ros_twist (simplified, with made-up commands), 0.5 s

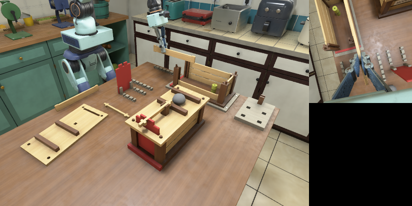R 605 98 233, 32 0 -95, 1 -100 0, 7. Base. Camera 1211 -726 625, -51 62 -60, 77 63 0

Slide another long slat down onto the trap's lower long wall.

twist: {linear: {x: 0.090, y: 0.016, z: -0.015}, angular: {x: 0.00, y: 0.00, z: 0.00}}
gripper: {position: 0.000}
cmd_vel: {linear: {x: 0.000, y: 0.000}, angular: {z: 0.000}}
